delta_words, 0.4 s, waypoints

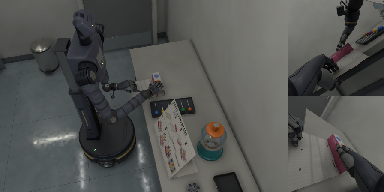R -21 1674 1372, 13 97 20, 43 -24 87, 34, tips 55 104 74, 26 147 92, 4 158 96, -18 148 94, -40 122 85. L -179 1689 1440, 65 74 15, -73 67 -16, 26, tips 15 -27 125, 21 -67 126, 4 -67 125, -13 -68 122, -27 -70 110. Base. Camera 2453, -4 78 63, 100 6 0

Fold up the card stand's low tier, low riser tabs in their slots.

R left 5 down 26 near 7 tipnear 6 tipleft 5 close 17t500500500i499484517m499474524r501489513l500500500 L right 6 away 2 tipnear 4 tipleft 17 open 1t500500500i500500500m500500500l500500500 B500500500
